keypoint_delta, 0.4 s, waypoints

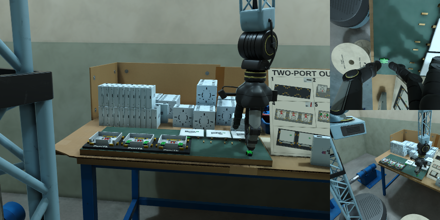R 258 273 848, 0 100 0, 12 0 99, 19, tips 0 -22 176, 30 122 159, 0 20 178, -30 123 159. Base. Camera 339, 0 21 98, 100 -1 0

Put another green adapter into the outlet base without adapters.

R500516500500500496501500505t500499500i500503497m500501500r500503497 B500500500
